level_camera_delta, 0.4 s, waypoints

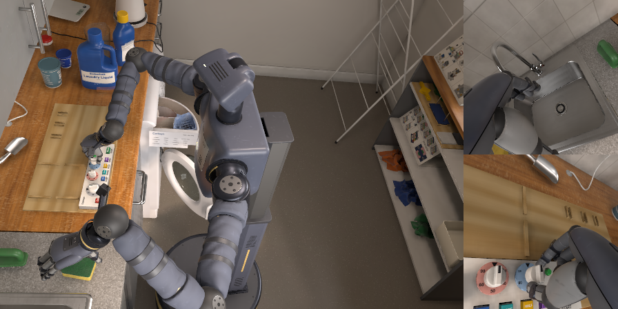R -352 1362 1082, 5 100 -4, -89 6 45, 11, tips 15 28 124, 15 64 125, 7 45 63, -10 43 56, -22 42 51. L -253 1029 496, 0 100 0, 99 0 17, 96, tips 15 12 123, 21 -106 124, 4 -106 125, -13 -107 122, -28 -104 102. Base. Camera 1431, 10 76 65, 99 -13 0

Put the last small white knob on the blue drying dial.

R501512500501500499489t501508498i501492498m500500500r500500500l500500500 L500500500 B500500500
